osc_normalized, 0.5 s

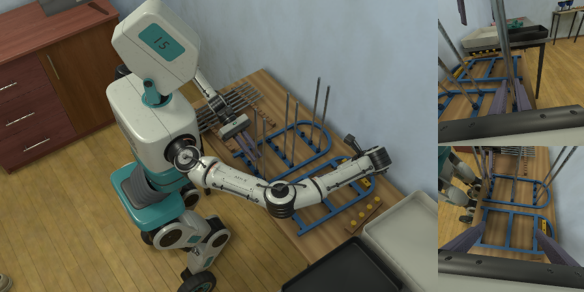R 476 -444 958, 2 54 -84, 100 -4 -1, 128. L 347 -164 836, 8 -90 -42, -100 -9 0, 18. Base. Camera -246 -1008 2189, 29 56 -78, 84 -54 -8

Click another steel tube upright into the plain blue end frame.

[0.000, 0.000, 0.000, 0.000, 0.000, 0.000, -1.00, 0.001, 0.042, -0.001, 0.000, 0.000, 0.000, 0.77, 0.000, 0.000, 0.000]
